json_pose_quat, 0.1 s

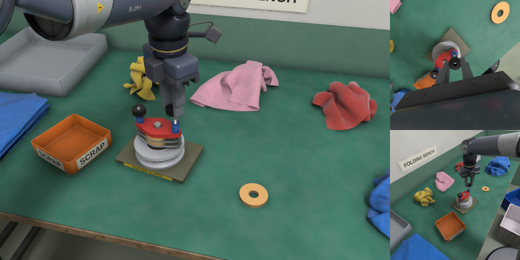R 559 -123 157, 0 -1 -100, -59 -81 1, 28. Camera 37 -313 559, 74 21 -64, 27 -96 0
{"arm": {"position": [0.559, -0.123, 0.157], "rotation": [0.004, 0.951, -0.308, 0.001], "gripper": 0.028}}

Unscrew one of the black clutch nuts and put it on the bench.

{"arm": {"position": [0.537, -0.111, 0.165], "rotation": [0.004, 0.887, -0.462, -0.001], "gripper": 0.000}}
